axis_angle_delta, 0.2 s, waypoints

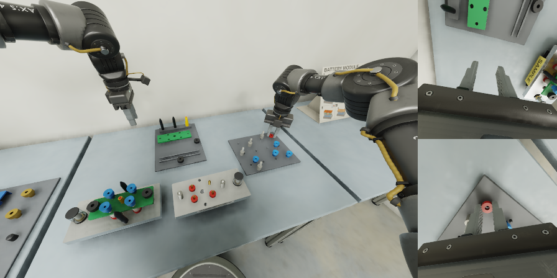R 669 -304 890, 0 0 -100, -38 -92 0, 19. L 570 300 1043, 0 0 -100, -96 -29 0, 36. Base. Head 1 43. Camera 134 1 1351, 73 1 -68, 2 -100 0

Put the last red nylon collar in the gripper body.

right position: -0.5 0.5 2.7; gripper: 0.0
left position: 0.0 0.0 0.0
base: 0.0 0.0 0.0
head: -0.2 0.0
